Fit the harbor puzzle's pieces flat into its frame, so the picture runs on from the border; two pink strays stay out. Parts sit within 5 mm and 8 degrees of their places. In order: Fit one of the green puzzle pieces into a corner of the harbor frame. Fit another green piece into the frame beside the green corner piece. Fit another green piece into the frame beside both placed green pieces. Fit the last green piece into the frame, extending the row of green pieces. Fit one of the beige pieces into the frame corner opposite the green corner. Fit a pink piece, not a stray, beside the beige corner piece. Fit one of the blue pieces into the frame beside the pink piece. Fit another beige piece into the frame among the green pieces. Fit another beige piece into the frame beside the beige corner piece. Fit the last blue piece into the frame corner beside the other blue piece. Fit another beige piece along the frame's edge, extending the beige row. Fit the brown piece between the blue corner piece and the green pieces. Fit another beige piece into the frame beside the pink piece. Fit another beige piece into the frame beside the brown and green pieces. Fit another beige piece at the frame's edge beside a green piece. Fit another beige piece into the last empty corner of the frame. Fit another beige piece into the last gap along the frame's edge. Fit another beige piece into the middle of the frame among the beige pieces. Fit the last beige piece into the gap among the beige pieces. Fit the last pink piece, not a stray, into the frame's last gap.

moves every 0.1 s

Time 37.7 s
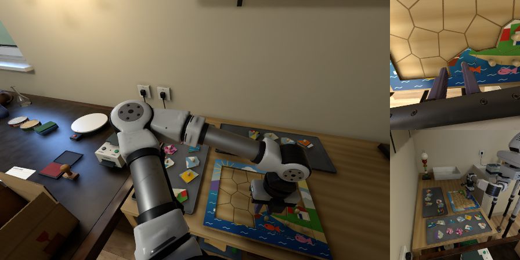C539 R553625306500600500599500489027e467553322

R458493529e450508473
R452495533
R449496535500499501500
R448498536
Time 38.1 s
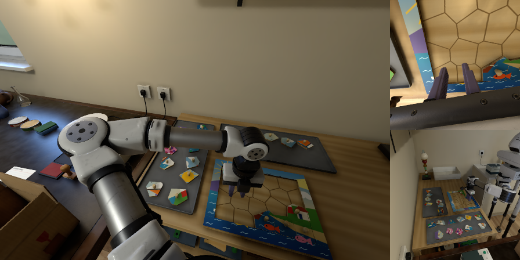C539 R534623319500600499600500490027e447556309

R448500536500499500500
R448501536500499500500
R448502535
R448504535501499501500
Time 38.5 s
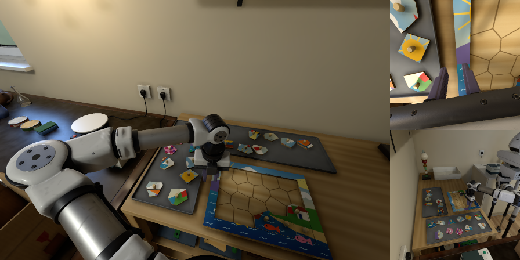C539 R513624333501600499600499491027e433560295

R452506533
R458506529500499500500
R468505522500499500500e492509489
R478505515e495509494
